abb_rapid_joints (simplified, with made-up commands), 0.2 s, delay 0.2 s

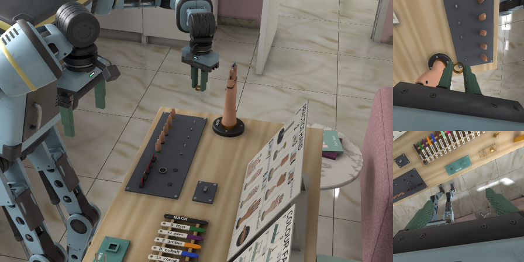R joints 125 59 -78 106 -70 115 -128, 401 -321 430, 0 0 -100, 0 -100 0, 110. L joints 84 64 -72 118 83 -94 -51, 402 311 182, 0 -1 -100, -97 23 0, 23. Torso joints 488. Base. Camera 1004 -1190 1100, -31 77 -56, 92 39 3
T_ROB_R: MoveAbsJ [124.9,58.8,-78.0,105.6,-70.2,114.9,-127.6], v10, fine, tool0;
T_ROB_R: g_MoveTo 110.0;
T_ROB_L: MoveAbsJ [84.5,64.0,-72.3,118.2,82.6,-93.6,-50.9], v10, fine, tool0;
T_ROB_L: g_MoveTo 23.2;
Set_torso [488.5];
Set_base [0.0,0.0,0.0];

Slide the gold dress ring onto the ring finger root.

T_ROB_R: MoveAbsJ [124.8,58.8,-78.1,105.5,-70.3,114.8,-127.7], v10, fine, tool0;
T_ROB_L: MoveAbsJ [92.6,61.3,-69.5,103.0,86.9,-101.3,-46.9], v400, fine, tool0;
T_ROB_L: g_MoveTo 0.4;
Set_base [-0.2,0.2,0.0];
